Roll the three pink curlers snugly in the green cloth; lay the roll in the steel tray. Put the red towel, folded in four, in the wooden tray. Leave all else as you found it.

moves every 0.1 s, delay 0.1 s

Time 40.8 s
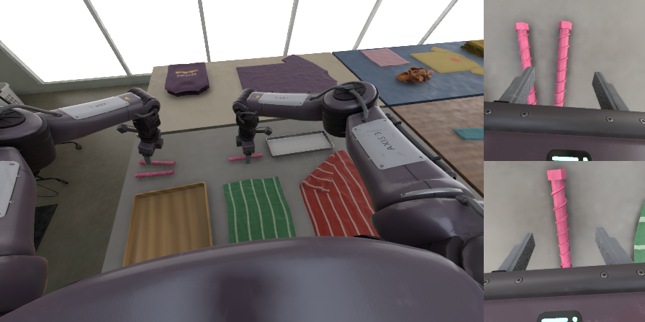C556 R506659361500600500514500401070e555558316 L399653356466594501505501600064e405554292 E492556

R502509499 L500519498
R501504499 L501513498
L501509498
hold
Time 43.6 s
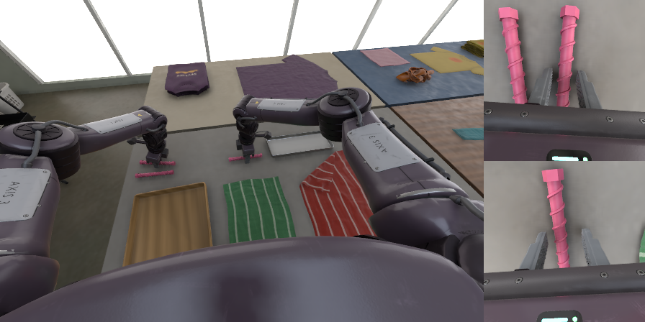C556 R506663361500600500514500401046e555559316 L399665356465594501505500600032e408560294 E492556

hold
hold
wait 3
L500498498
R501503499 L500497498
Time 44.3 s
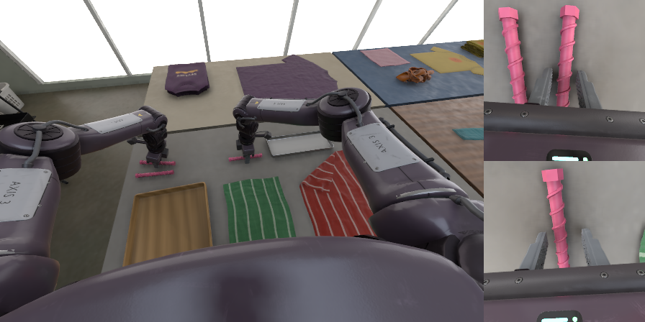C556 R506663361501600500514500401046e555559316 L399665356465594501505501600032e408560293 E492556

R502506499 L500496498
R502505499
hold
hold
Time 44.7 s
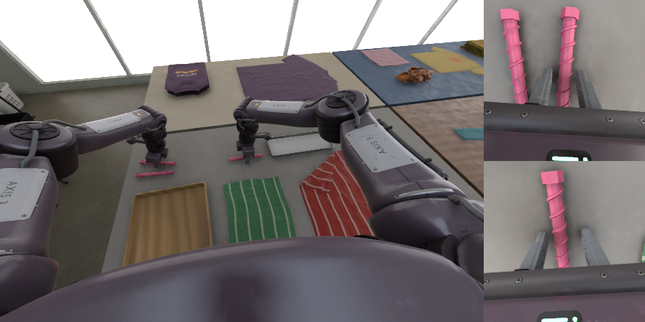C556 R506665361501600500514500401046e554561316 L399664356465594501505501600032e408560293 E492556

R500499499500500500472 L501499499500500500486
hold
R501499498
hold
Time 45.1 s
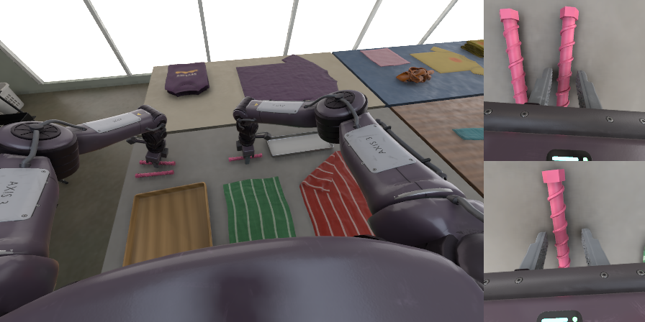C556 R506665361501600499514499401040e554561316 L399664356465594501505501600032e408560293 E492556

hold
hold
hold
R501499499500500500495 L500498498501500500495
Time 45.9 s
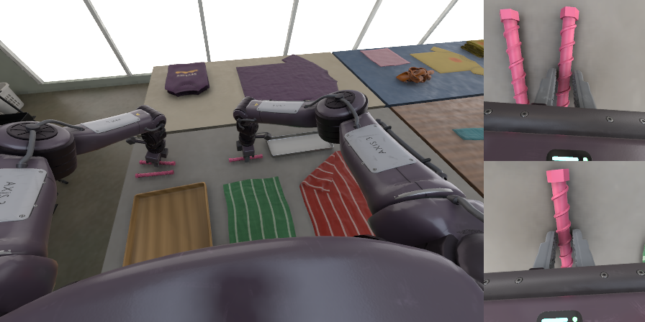C556 R506665361501600499514499401022e554561316 L399664356465594502505500600022e407559293 E492556

R506472494 L503476497
R518465486 L510467495
R531468477 L519465491499502500500
R541478472 L529471489499512500500
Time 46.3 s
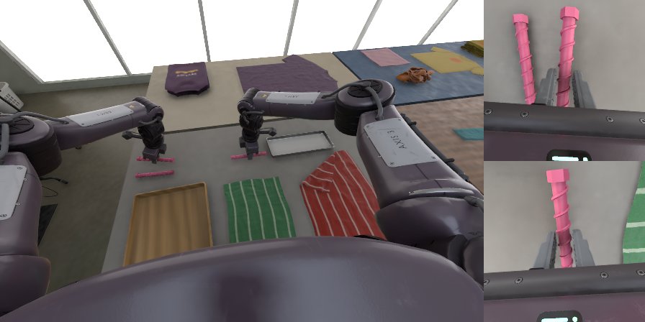C556 R513652356501600500514500401022e568553315 L403652354466594502507500600022e403552291 E492556

R545489468 L536482487500524500500
R545495466e547492484 L540492486500530500500
R544496467 L541498486500532500500
R544497467500500500500 L542500486500533500500
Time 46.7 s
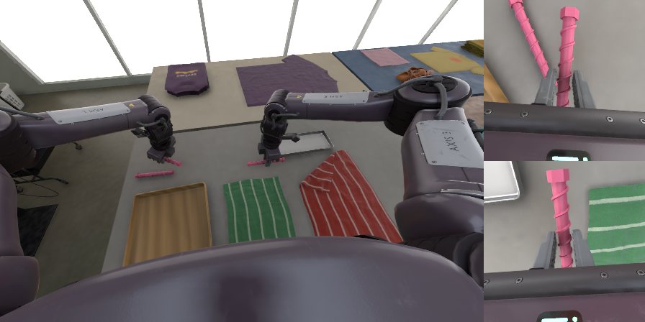C556 R532649342500600500514500401022e590549308 L419647349469594516547500588022e398547288 E492556

R545498466 L542500485500533500500e500491499
R545497467 L543500485500533500500
R545498467500501500500 L544500485500533500500
R544499467 L543500485500533500500
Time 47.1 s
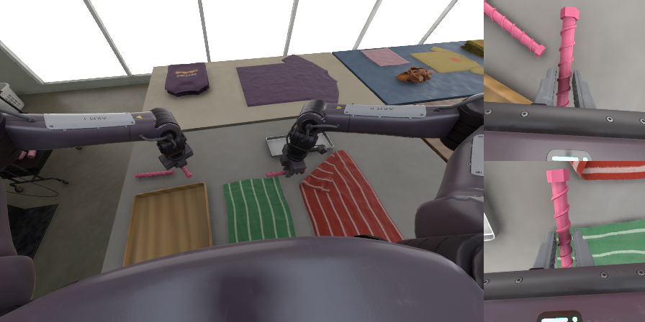C556 R551648328500600500513500401022e609549292 L438647342480594529584501554022e398543288 E492556

R544499467 L542499485500533499500
R544499467 L542499484500533499500
R542499468 L543500484500533500500
R534499474 L543500483500533500500e509497506
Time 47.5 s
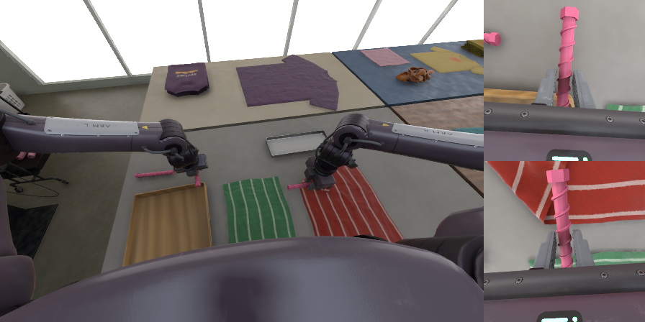C556 R570648313500600500513500401022e623551270 L457647336497594535600501507022e400542290 E492556

R524500481 L543500483500533499500e511496507
R512500490 L542500483500533499500e512496507
L542500483500533500500
L542500482500533500500
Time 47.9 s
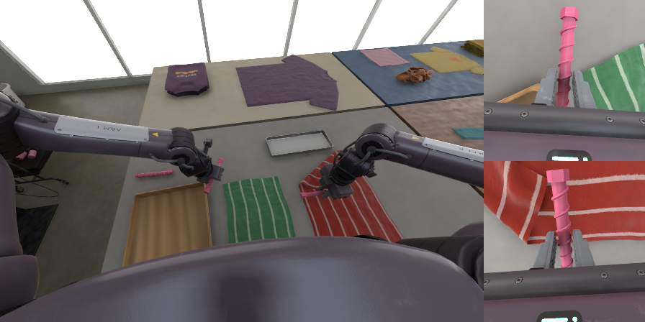C556 R577648309500600500513500401022e626552261 L476647329514594532590501457022e405540293 E492556

L542500482500533499500
L542499481500533499500
R500499498 L542499480500533500500
L542501480500533500500e530499512
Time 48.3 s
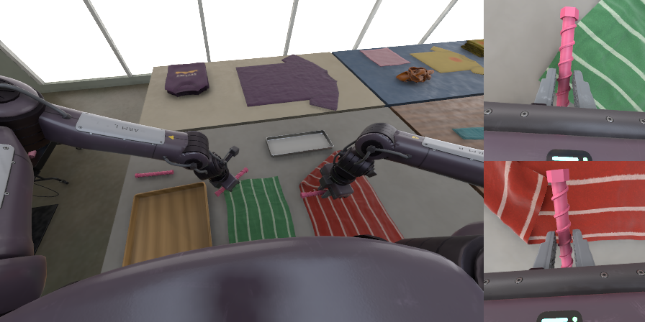C556 R577648309500600500513500401022e626552261 L495647320528594521559501419022e414540297 E492556

L541504481500532500500e531498511
L538510482500530499500
L534516483500526499500
L526517487500515500500
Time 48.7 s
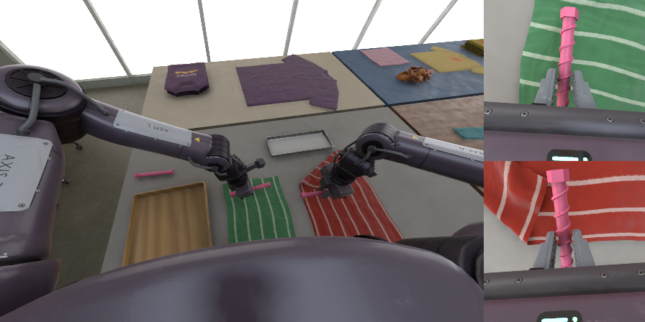C556 R577647308500600500513500401022e626552261 L512652312535594507517501401022e427542301 E492556

L516516492
L507514496500500500500
L501513498500500500500
L498512499
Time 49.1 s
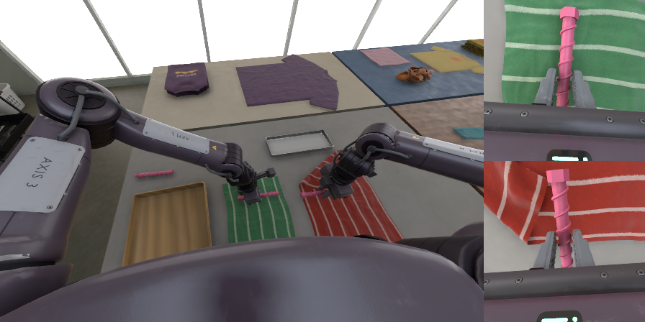C556 R577647308500600500513500401022e626552261 L516659310534594505513500401022e433547303 E492556

L498512499500500500510
L499509499500500500509
L500504499
L500501499
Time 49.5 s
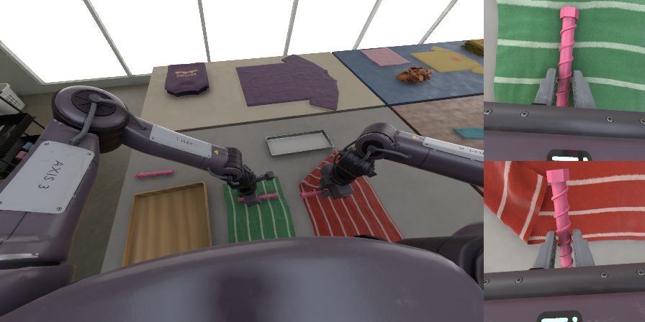C556 R577647308500600500513500401022e626552261 L516663310534594505513500401028e434550303 E492556

L499500499
hold
hold
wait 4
R498498500 L498499499
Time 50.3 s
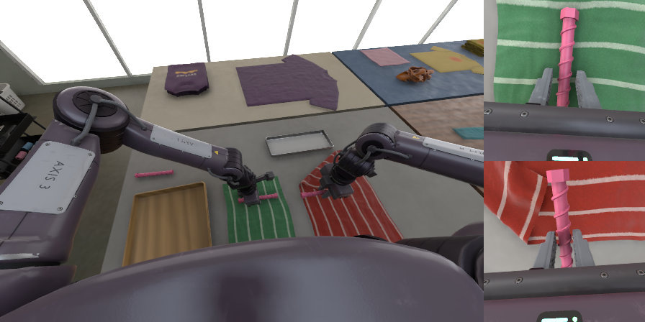C556 R577647308500600500513500401022e626552261 L516663311534594505513500401031e434550303 E492556

hold
R498499499
hold
hold
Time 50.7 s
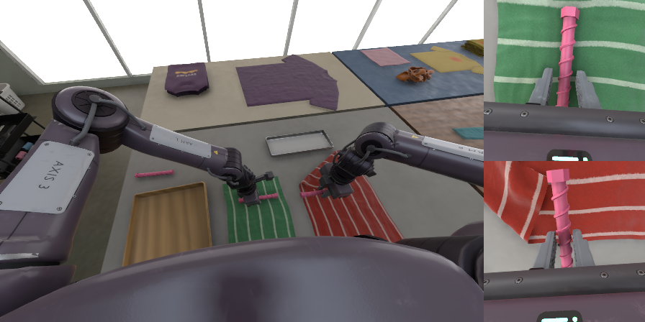C556 R576647309500600500513500401022e626551261 L516663311534594505513500401031e434550303 E492556

R488499497 L498489499
R475500495e492496524 L495478500
R463500493e487494534 L485471503
R456501492 L475471505499498500500
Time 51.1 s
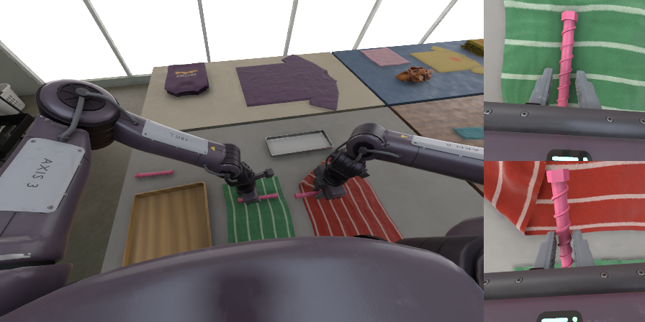C556 R567648307500600500513500401022e622550270 L513656311534594505513501401031e429544302 E492556

R453501490 L466477506495488501500
R453501490 L461485507492477501500
R454501490 L459492508490471502500
R454501491e464501544 L458495509489469502500e473497489
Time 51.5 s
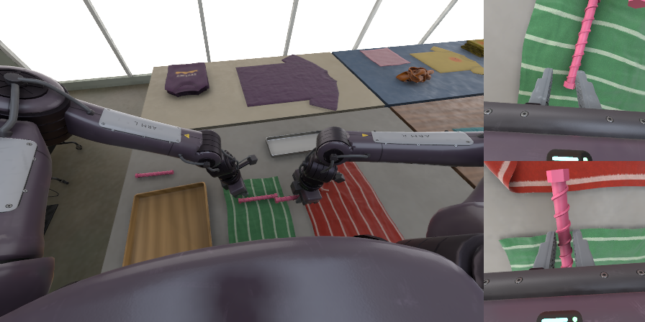C556 R547649304500600500513500401022e612551289 L497648315531595505541491409031e415540297 E492556

R454502491e459501541 L457496508490469502500e472497487
R455504491 L457496508491469503539
R455509491 L457496508491468503500
R458514492 L458496508491468502500
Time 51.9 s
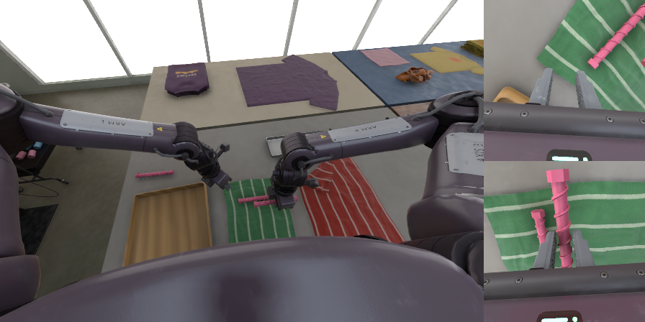C556 R527652301501600500513500401022e594553305 L479647319526597504579482441031e403539291 E492556

R469516493 L458496509491468502500
R480515495 L457496509492468503500
R491514497 L458496509493468503500
R499513499 L459497509493468503500e484500486
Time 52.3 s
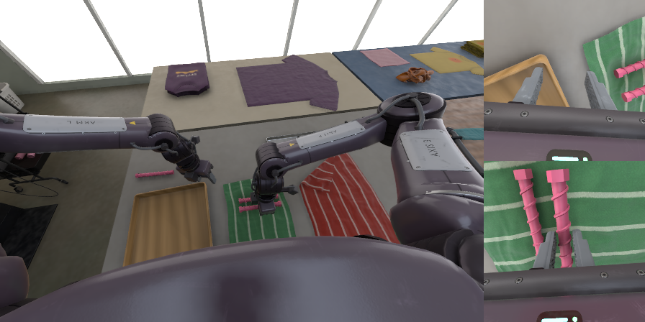C556 R518659299501600500513500401022e583559311 L460645324521598503597480488070e393540284 E492556

R501513500e497504501 L459498508493468503500e487500488
R501512500500500500510 L458498509494468503500e489501489
R500508504500500500509 L458499509494468503500
R499504507 L458500508495468503500
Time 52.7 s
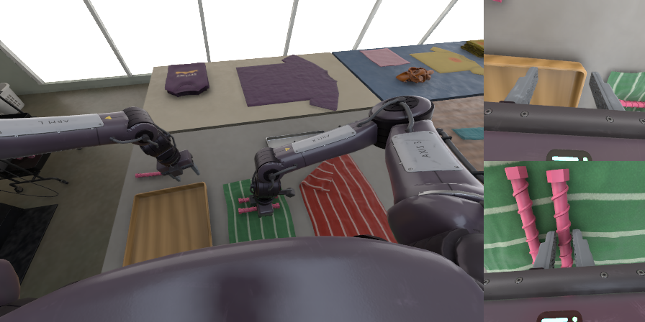C556 R518664300500600500513500401022e582561311 L442645328515599502591485538070e387541278 E492556

R500502504 L458500509495468503500
L458499509496468504500
R501499499 L458499508496468504500
L459499508497467503500
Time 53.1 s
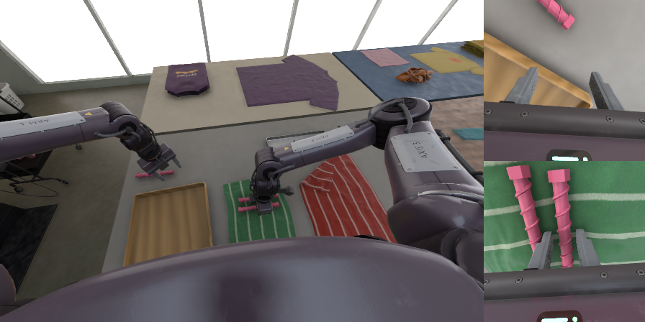C556 R518664301500600500513500401031e582561311 L423645333509600502563493577070e383543274 E492556

L459500509497467503500e499503499
L458500509497468504500e501502502
L458499509498468504500e501503502
L460499508499468504500e501504502
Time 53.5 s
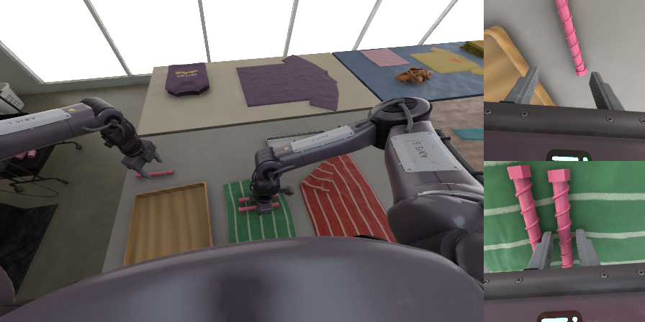C556 R518665301500600500513500401031e582561311 L405646337504600501518499598070e382544272 E492556

L468499506499474503500
L477499504499482502500
L489498502500491502500
L498499500
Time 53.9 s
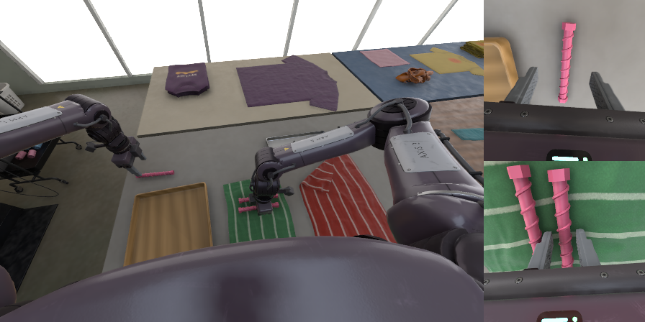C556 R518665301500600500513500401031e582561311 L394646340501600500489500599070e382546272 E492556

hold
L501499499500500500500
hold
hold
hold
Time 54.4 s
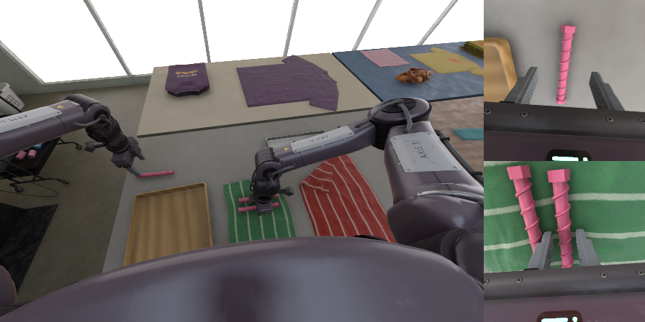C556 R518665301500600500513500401031e582561311 L394646340501600500488500599070e382546272 E492556

R501500500 L502499499
R502500500 L503498499
R502500499
hold
hold
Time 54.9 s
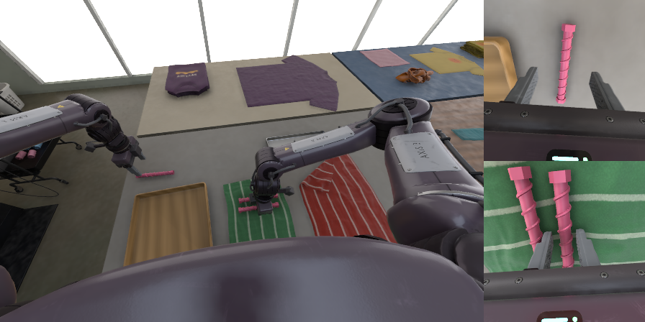C556 R518665301500600500513500401031e582561311 L394646340501600500489500599070e382546273 E492556

hold
R502488500
R504475501
R510466505
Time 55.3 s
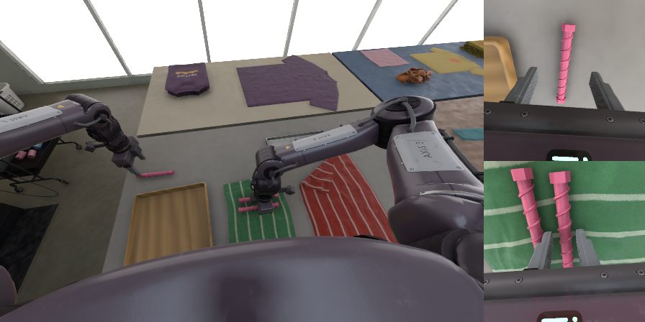C556 R519660301500600500513500401031e584558310 L394646340501600500489500599070e382546272 E492556

R517462508500500500533
R526465513
R532472517
R537478520
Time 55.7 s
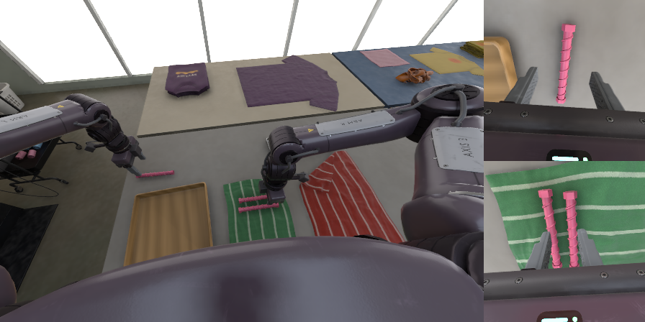C556 R529645307500600500513500401050e597550304 L394646340501600500489500599070e382546273 E492556

R539483521
R540488522500501500500
R540491522
R541494523
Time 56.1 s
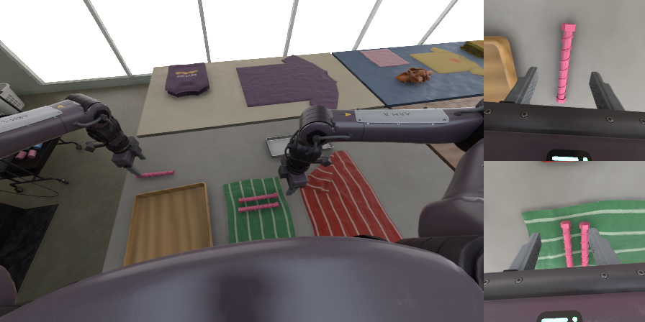C556 R546639317500600500512500401064e611547291 L394645340501600500489500599070e382546273 E492556

R539497522e515497481
R532499517
R523499512
R512499506
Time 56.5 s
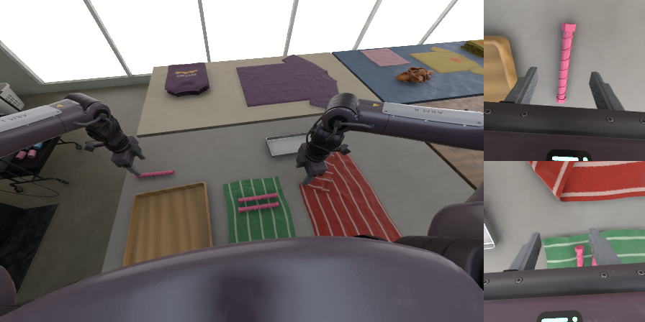C556 R560638325500600500512500401064e616546283 L394645340500600500489500599070e382545272 E492556

hold
R500499499
hold
hold
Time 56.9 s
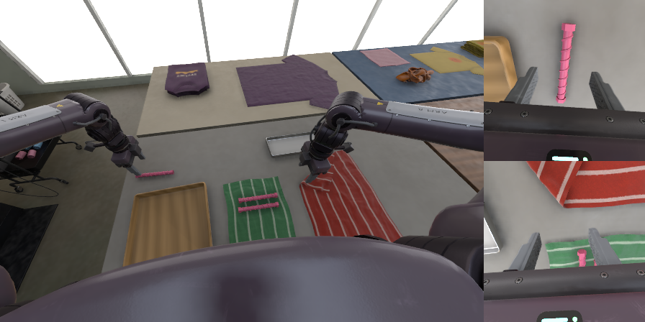C556 R561638325500600500512500401064e617546283 L394645340501600500489500599070e382545272 E492556

hold
L511515501500500500476
L521530503500501500500
L517533502
L508527501
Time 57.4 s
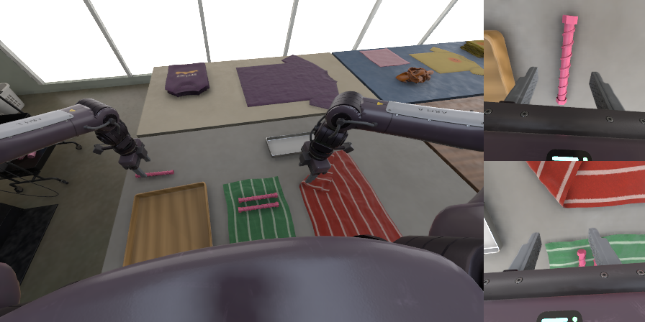C556 R561638325500600500512500401064e616546283 L399653341500600500489500599070e385550277 E492556

L503520499501500500500e507507507
L501515499e506506507
L500512499
L500512499
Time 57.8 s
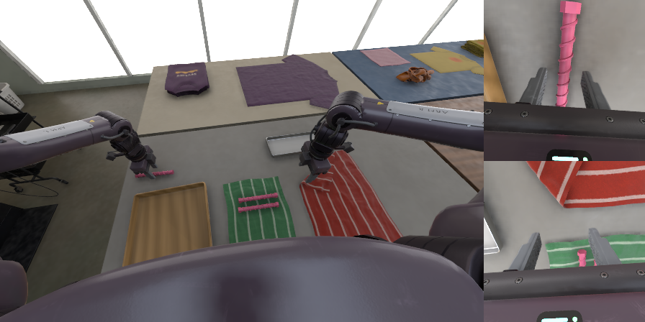C556 R561638325500600500512500401064e616546283 L400662341500600500489500599046e387553279 E492556

L500507499
hold
L500499499
L500499499500500500472
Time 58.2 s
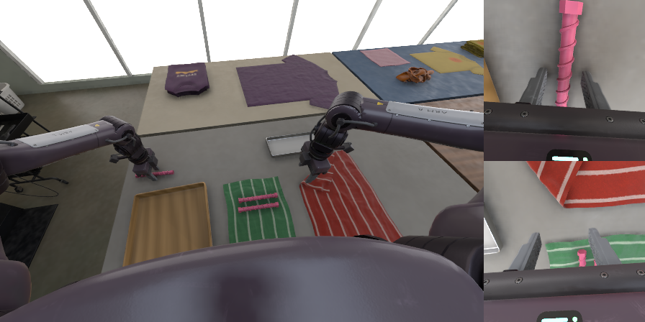C556 R561638325500600500512500401064e616546283 L400665341500600500490500599046e387555279 E492556

hold
hold
hold
hold
hold
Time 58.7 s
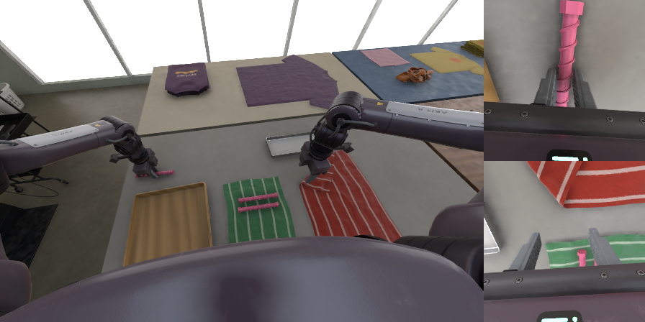C556 R561638325500600500512500401064e616546283 L400665341500600500490500599022e387555279 E492556

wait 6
L499499499
hold
hold
hold
L501486498
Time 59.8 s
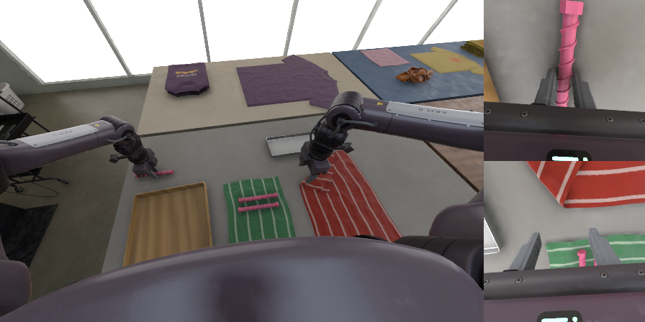C556 R561638325500600500512500401064e616546283 L400665341500600500490500599022e387555279 E492556

L505472496
L518466491
L530469486
L540479482
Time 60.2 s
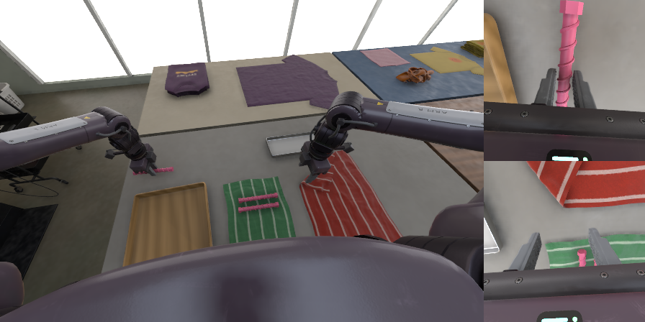C556 R561638325500600500512500401064e617546283 L408652338500600501490499599022e384549275 E492556

L546491480e503495504
L549498479e506498508
L549499479e509500511
L549500478500499500500
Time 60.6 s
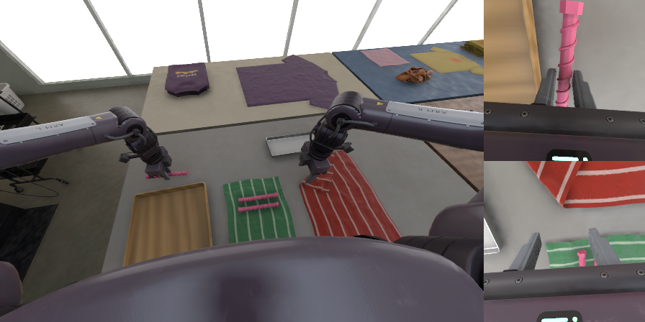C556 R561638325500600500512500401064e616546283 L428650329500600501490499599022e386547277 E492556

L549499479
L549499479
L548500479
L548500479
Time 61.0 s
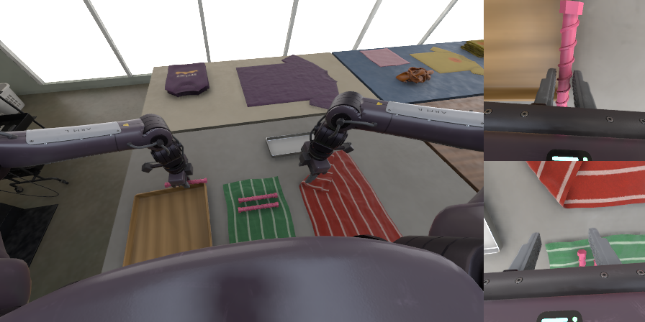C556 R561638325500600500512500401064e616546283 L449650320500600501489499599022e392550284 E492556

L548500479e527504522
L548499479e530502522
L548499478
L548499478500499499500
